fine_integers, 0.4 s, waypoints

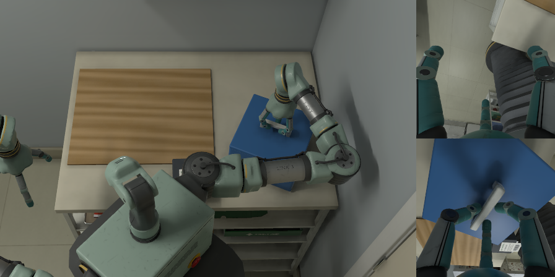R 49 -602 1015, 0 0 -100, -30 95 0, 29, tips 0 -17 148, 20 15 147, -21 15 147. L 449 56 1085, 0 0 -100, 0 -100 0, 142, tips 0 82 147, 71 -41 147, -71 -41 147. Base. Camera -339 267 2362, 32 -43 -84, -76 -65 4
4911,-60178,101468,-4788,31012,-59,2921,0,-1715,14836,2015,1487,14695,-2092,1480,14651,44894,5612,108511,-31400,-14,30,14210,0,8200,14657,7109,-4105,14653,-7108,-4105,14653,0,0,0

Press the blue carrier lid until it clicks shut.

2754,-62144,108867,-4794,31016,-52,6947,0,-4114,14652,3681,2170,14704,-3872,2307,14651,44885,5624,108509,-31390,-12,34,14210,0,8202,14656,7110,-4106,14652,-7109,-4106,14652,0,15,3
